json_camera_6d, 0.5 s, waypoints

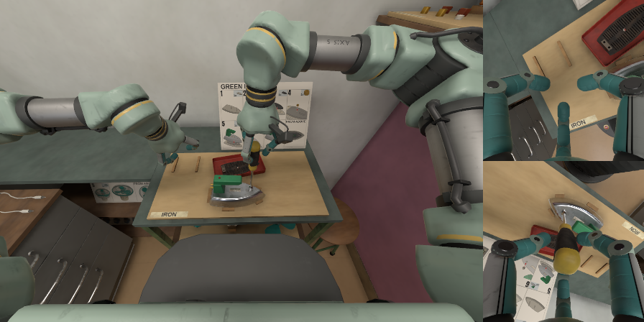R 36 -26 442, -1 66 75, -100 1 -3, 42, tips 0 -28 147, 25 14 146, -25 14 146. L -198 -41 526, 2 22 97, 100 -3 -1, 40, tips 0 28 132, 24 -14 133, -24 -14 133. Base. Camera 561, 0 -67 -75
{"right": {"position": [0.036, -0.026, 0.442], "rotation": [0.026, 0.753, -0.658, -1.000, 0.011, -0.027], "gripper": 0.042, "thumb": [0.000, -0.028, 0.147], "index": [0.025, 0.014, 0.146], "middle": [-0.025, 0.014, 0.146]}, "left": {"position": [-0.198, -0.041, 0.526], "rotation": [-0.027, -0.974, 0.224, 0.999, -0.031, -0.012], "gripper": 0.040, "thumb": [0.000, 0.028, 0.132], "index": [0.024, -0.014, 0.133], "middle": [-0.024, -0.014, 0.133]}, "base": [0.000, 0.000, 0.000]}

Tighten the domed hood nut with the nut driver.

{"right": {"position": [0.033, -0.025, 0.443], "rotation": [0.503, 0.644, -0.576, -0.864, 0.373, -0.338], "gripper": 0.042, "thumb": [0.000, -0.029, 0.147], "index": [0.026, 0.015, 0.146], "middle": [-0.025, 0.014, 0.146]}, "left": {"position": [-0.198, -0.040, 0.526], "rotation": [-0.028, -0.974, 0.224, 0.999, -0.031, -0.013], "gripper": 0.039, "thumb": [0.000, 0.028, 0.133], "index": [0.024, -0.014, 0.133], "middle": [-0.024, -0.013, 0.133]}, "base": [0.000, 0.000, 0.000]}
